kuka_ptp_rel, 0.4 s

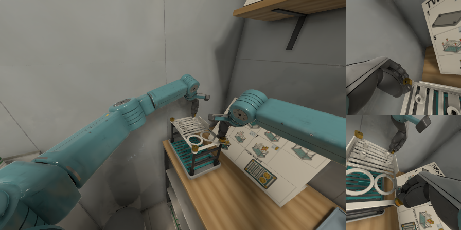R joints 110 -1 -92 67 69 -68 56, 623 89 184, 0 2 -100, 95 30 0, 0, tips 29 51 117, 22 55 124, 6 57 124. L joints 101 27 -72 52 56 -73 37, 747 280 186, 0 1 -100, -97 -23 0, 15, tips 17 -31 124, 24 -63 125, 5 -59 125. Torso joints 209. Base. Head 34 29. Camera 187 51 508, 73 48 -49, 55 -83 0

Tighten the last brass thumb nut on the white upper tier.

R: PTP_REL {A1 0.21, A2 0.18, A3 0.15, A4 0.29, A5 0.12, A6 -0.23, A7 0.03}
R: GRIP(0.1)
R: SET_thumb({thumb_x -3.3, thumb_y -17.3, thumb_z 8.9})
R: SET_index({index_x 1.6, index_y 8.4, index_z 4.9})
R: SET_middle({middle_x 0.7, middle_y 7.9, middle_z 5.6})
L: PTP_REL {A1 0.02, A2 0.06, A3 0.01, A4 0.11, A5 0.00, A6 -0.06, A7 0.03}
L: GRIP(0.4)
L: SET_thumb({thumb_x -1.6, thumb_y -0.4, thumb_z 0.0})
L: SET_middle({middle_x 0.5, middle_y -1.1, middle_z 0.7})
